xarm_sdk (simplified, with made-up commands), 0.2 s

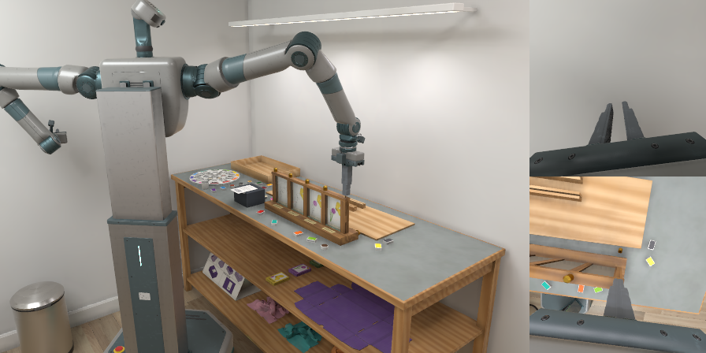R 25 -777 205, 0 0 -100, -72 -70 0, 0. L 360 654 357, 87 50 4, 50 -87 0, 22. Base. Camera -1623 -722 774, 94 15 -30, 15 -99 -2
right.set_servo_cartesian([24.6, -776.6, 204.6, 180.0, 0.2, -45.8])
right.set_gripper_position(0)
left.set_servo_cartesian([359.9, 654.3, 357.3, -6.0, -87.8, -144.3])
left.set_gripper_position(144)
base.move(0.0, 0.0, 0.0)

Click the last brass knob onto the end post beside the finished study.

right.set_servo_cartesian([24.4, -774.6, 201.0, 179.9, 0.1, -45.8])
left.set_servo_cartesian([360.1, 652.9, 358.3, -7.9, -87.8, -142.4])
base.move(0.1, 0.0, 0.0)
